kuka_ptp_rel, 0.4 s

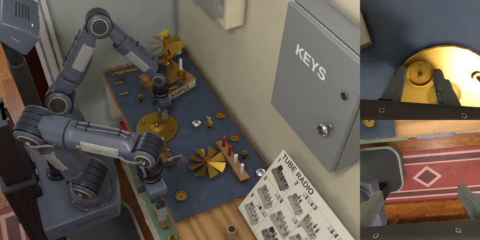R joints 40 -20 2 97 -15 91 -40, 211 -440 339, 0 0 -100, 0 -100 0, 110. L joints -16 40 -8 105 -23 41 28, 453 143 40, 0 0 -100, 0 -100 0, 40. Torso joints 498. Base. Camera 34 -1103 1386, 26 64 -73, 92 -40 -3

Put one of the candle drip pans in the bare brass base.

L: PTP_REL {A1 -0.01, A2 0.01, A3 -0.06, A4 0.13, A5 -0.04, A6 -0.13, A7 0.03}
L: GRIP(55.0)
